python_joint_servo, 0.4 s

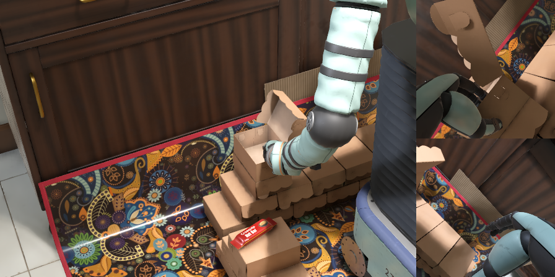R joints 36 24 -73 118 116 114 -136, 338 -21 414, 0 0 -100, 100 0 0, 81, tips 13 -10 103, 18 89 104, 3 90 105. L joints 6 22 -12 71 0 11 10, 390 296 234, 28 -3 -96, -94 20 -28, 23, tips 13 -22 104, 18 -57 105, 2 -57 105. Torso joints 11. Camera -778 946 1397, 72 -29 -62, -41 -91 -5
right.servo_j([0.626, 0.424, -1.280, 2.053, 2.018, 1.998, -2.371])
right.gripper.move(0.081)
right.move_thumb(0.013, -0.010, 0.103)
right.move_index(0.018, 0.089, 0.104)
right.move_middle(0.003, 0.090, 0.105)
left.servo_j([0.109, 0.384, -0.203, 1.239, -0.005, 0.198, 0.181])
left.gripper.move(0.023)
left.move_thumb(0.013, -0.022, 0.104)
left.move_index(0.018, -0.057, 0.105)
left.move_middle(0.002, -0.057, 0.105)
torso.move(0.011)

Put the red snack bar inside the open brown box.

left.servo_j([0.007, 0.409, -0.173, 1.450, 0.041, 0.040, 0.230])
left.gripper.move(0.049)
left.move_thumb(0.013, -0.008, 0.104)
left.move_index(0.018, -0.070, 0.105)
left.move_middle(0.004, -0.071, 0.105)
